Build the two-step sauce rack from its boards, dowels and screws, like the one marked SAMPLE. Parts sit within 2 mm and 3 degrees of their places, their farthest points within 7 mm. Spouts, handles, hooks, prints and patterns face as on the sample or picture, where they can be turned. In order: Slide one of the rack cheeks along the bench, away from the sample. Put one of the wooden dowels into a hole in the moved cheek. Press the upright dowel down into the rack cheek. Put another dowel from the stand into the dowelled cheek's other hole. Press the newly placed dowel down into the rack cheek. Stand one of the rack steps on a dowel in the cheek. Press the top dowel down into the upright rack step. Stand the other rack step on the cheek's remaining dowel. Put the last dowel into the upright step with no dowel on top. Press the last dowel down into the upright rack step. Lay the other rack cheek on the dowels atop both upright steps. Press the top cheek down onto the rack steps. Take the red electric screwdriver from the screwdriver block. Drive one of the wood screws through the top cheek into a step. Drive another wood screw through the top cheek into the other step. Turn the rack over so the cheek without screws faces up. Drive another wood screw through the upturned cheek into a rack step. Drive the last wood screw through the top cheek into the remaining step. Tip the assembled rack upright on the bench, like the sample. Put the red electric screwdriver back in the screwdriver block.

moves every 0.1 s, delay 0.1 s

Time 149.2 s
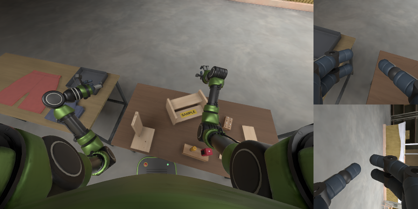C560 R591657415501537593507407537013t500484646i512514646m488514646e570644289 L411632362500551586600500500036t500527645i512474647m488474647e437654259 E500560

hold
R521502495500496493500
R542504491500492486500
R560507487500489480500 L501499499
R567509483499487478500
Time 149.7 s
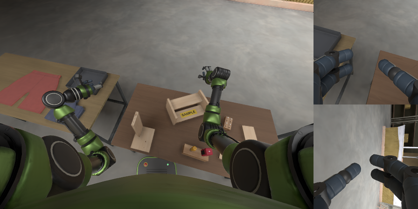C560 R600658413499537593494407537013t500484646i512514646m488514646e573643288 L411632362500551586600500500036t500527645i512474647m488474647e437654259 E500560

R569511478497487477500
R568512474496487477500
R566514470494487478500
R565515467493487478500
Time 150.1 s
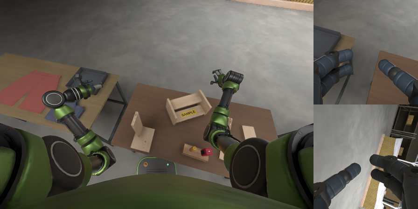C560 R621662406495541591467413537013t500484646i512514646m488514646e580643286 L411632362500551586600500500036t500527645i512474647m488474647e437654259 E500560

R563516464491487479500
R562517461490487479500
R560518458489487480500
R558518455488487481500
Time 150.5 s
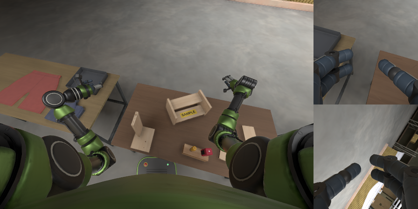C560 R640668395492551585443427539013t500484646i512514646m488514646e586642284 L411632362500551586600500500036t500527645i512474647m488474647e437654259 E500560

R556519453487488483500
R554518451487488484500
R552518449486489484500
R549518447486489485500
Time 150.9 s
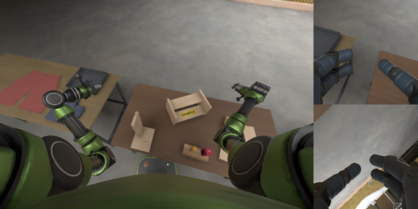C560 R660675378492566575425447539013t500484646i512514646m488514646e592642281 L411632362500551586600500500036t500527645i512474647m488474647e436654259 E500560

R547518445485489486500
R546517444484489487500
R544517442484489488500
R543516441484489488500
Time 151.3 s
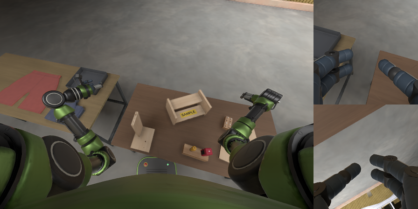C560 R673681363493577564415462536013t500484646i512514646m488514646e596641277 L411632362500551586600500500036t500527645i512474647m488474647e436654259 E500560

R540515439483489489500
R539514438483490490500
R537513437483490491500
R535513435482490492500
